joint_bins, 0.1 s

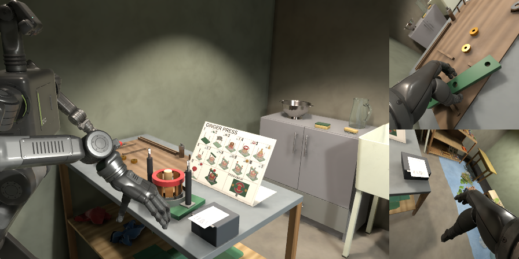R joints 66 89 -76 122 -126 56 -125, 400 -403 991, 0 0 -100, 99 -17 0, 96, tips 15 -12 123, 21 106 124, 4 106 125, -13 107 122, -28 104 102. L joints 77 123 -130 115 22 -7 56, 146 537 838, 0 0 -100, -98 -18 0, 51, tips 15 -14 125, 23 -80 125, 6 -80 125, -10 -40 66, -22 -39 59. Torso joints 360. Base. Camera 435 -1117 1434, 13 95 -28, 99 -13 1

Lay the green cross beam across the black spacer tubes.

128 128 128 128 128 128 128 255 128 128 128 128 128 128 128 128 128 128 128 128 128 128 128 128 128 128 128 128 128 128 137 128 128 128 128 128 128 128 128 128 128 128 128 128 128 128 128 128 128 128
